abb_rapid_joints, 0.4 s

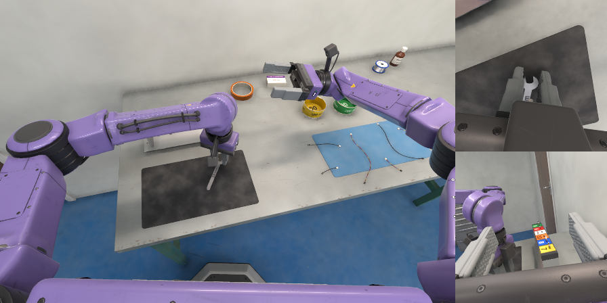R joints 92 35 62 59 60 -98 97, 601 -107 226, -13 98 16, 99 13 0, 94. L joints 80 25 90 98 -68 -105 88, 469 31 34, 2 0 -100, -31 -95 -1, 22. Torso joints 697. Camera 121 1 600, 55 1 -83, 2 -100 0
T_ROB_R: MoveAbsJ [92.0,35.2,62.3,58.6,59.6,-98.4,96.7], vmax, fine, tool0;
T_ROB_R: g_MoveTo 94.0;
T_ROB_L: MoveAbsJ [79.9,25.0,90.1,98.1,-67.7,-105.3,88.5], vmax, fine, tool0;
T_ROB_L: g_MoveTo 21.8;
Set_torso [696.7];

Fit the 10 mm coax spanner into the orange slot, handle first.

T_ROB_R: MoveAbsJ [92.0,35.1,62.3,58.5,59.7,-98.4,96.8], vmax, fine, tool0;
T_ROB_L: MoveAbsJ [87.8,29.9,87.2,111.3,-86.3,-109.3,110.7], vmax, fine, tool0;
T_ROB_L: g_MoveTo 0.3;
